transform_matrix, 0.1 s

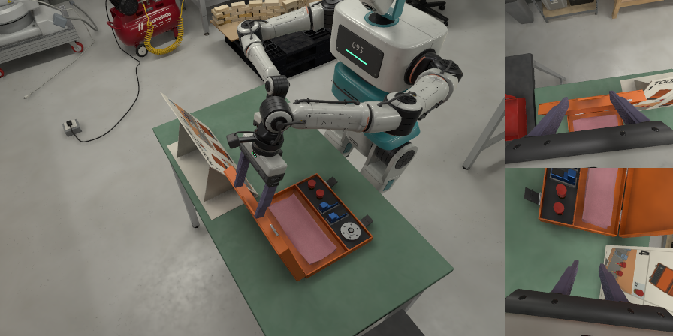R 472 -19 110, 26 19 -95, 97 -3 26, 50. L 692 238 321, 31 -1 -95, -3 -100 0, 100. Base. Camera 922 721 1087, -29 -57 -77, -86 51 -5
right matrix: -0.017 0.966 0.257 0.472 0.981 -0.033 0.189 -0.019 0.191 0.255 -0.948 0.110; gripper: 0.050
left matrix: 0.950 -0.027 0.312 0.692 -0.025 -1.000 -0.010 0.238 0.312 0.002 -0.950 0.321; gripper: 0.100
base: 0.000 0.000 0.000

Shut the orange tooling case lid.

right matrix: -0.017 0.966 0.257 0.472 0.982 -0.033 0.188 -0.019 0.190 0.255 -0.948 0.110
left matrix: 0.950 -0.028 0.312 0.691 -0.026 -1.000 -0.012 0.237 0.313 0.003 -0.950 0.305; gripper: 0.091
